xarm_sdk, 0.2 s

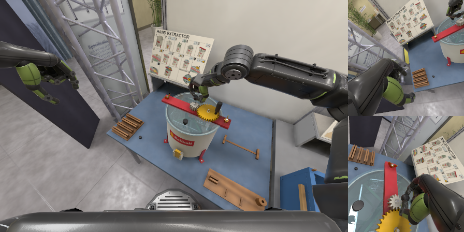R 476 -98 1059, 1 -1 -100, 87 49 0, 7, tips 18 31 106, 18 61 108, 6 45 63, -11 43 56, -22 42 51. L 357 301 1192, -1 0 -100, -96 27 1, 33, tips 15 -14 124, 15 -80 125, 6 -44 74, -10 -40 66, -21 -39 59. Base. Camera 99 1 1396, 64 0 -77, 0 -100 0
right.set_servo_cartesian([476.3, -98.1, 1059.0, 179.9, 0.5, 119.2])
right.set_gripper_position(59)
right.move_thumb(17.9, 31.4, 106.4)
right.move_index(18.3, 61.4, 108.3)
right.move_middle(6.3, 44.9, 63.0)
right.move_ring(-10.5, 42.5, 55.7)
right.move_little(-21.8, 42.0, 50.5)
left.set_servo_cartesian([357.0, 301.4, 1192.0, 179.6, 0.1, -105.9])
left.set_gripper_position(291)
left.move_thumb(14.8, -13.7, 124.1)
left.move_index(14.7, -79.6, 125.3)
left.move_middle(6.4, -43.6, 74.2)
left.move_ring(-9.9, -40.2, 66.0)
left.move_little(-21.1, -39.2, 59.5)
base.move(0.0, 0.0, 0.0)

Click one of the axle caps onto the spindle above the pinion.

right.set_servo_cartesian([473.7, -97.7, 1058.0, 179.9, 0.5, 119.2])
right.set_gripper_position(0)
right.move_thumb(17.9, 34.6, 105.0)
right.move_index(19.2, 55.4, 105.5)
right.move_ring(-10.3, 42.4, 55.8)
right.move_little(-21.4, 41.9, 50.5)
left.set_servo_cartesian([356.9, 301.5, 1192.0, 179.6, 0.1, -105.9])
left.set_gripper_position(287)
left.move_thumb(14.9, -13.8, 124.1)
left.move_index(14.7, -79.5, 125.3)
left.move_middle(6.4, -43.6, 74.3)
left.move_ring(-10.0, -40.1, 65.5)
left.move_little(-21.6, -39.5, 59.3)
base.move(0.0, 0.2, 0.0)
